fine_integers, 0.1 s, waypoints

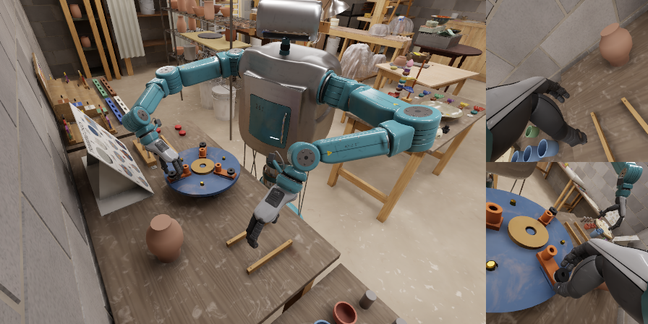R 547 -121 116, 0 0 -100, -18 98 0, 35, tips 15 22 124, 24 72 126, 6 72 126. L 557 301 171, -1 -1 -100, -100 0 1, 78, tips 15 0 124, 24 -93 125, 6 -93 125. Base. Camera 910 509 706, -61 -50 -61, -65 76 3
54740,-12086,11642,2822,-31253,-56,3482,1480,2181,12447,2395,7159,12579,628,7168,12562,55736,30147,17062,22158,-22129,31,7814,1511,-10,12448,2363,-9333,12514,610,-9315,12502,0,0,0

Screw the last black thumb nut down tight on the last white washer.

54772,-12143,11609,2889,-31270,7,3509,1498,2085,12451,2396,7153,12581,627,7162,12566,55732,30137,17076,22155,-22134,41,7841,1506,21,12432,2360,-9353,12512,607,-9334,12503,-27,17,0
